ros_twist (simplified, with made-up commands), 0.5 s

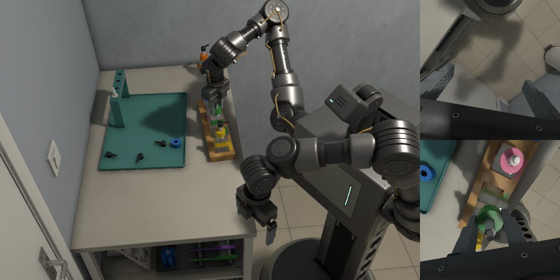R 174 -553 162, 0 0 -100, -98 -20 0, 37. L 457 23 291, 0 0 -100, 0 100 0, 110. Base. Camera 914 521 1289, -39 -59 -71, -82 58 -4

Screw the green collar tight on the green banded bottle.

right_twist: {linear: {x: 0.000, y: -0.001, z: -0.001}, angular: {x: 0.00, y: 0.00, z: -2.15}}
right_gripper: {position: 0.033}
left_twist: {linear: {x: 0.000, y: 0.000, z: 0.000}, angular: {x: 0.00, y: 0.00, z: 0.00}}
left_gripper: {position: 0.110}
cmd_vel: {linear: {x: 0.000, y: 0.000}, angular: {z: 0.000}}
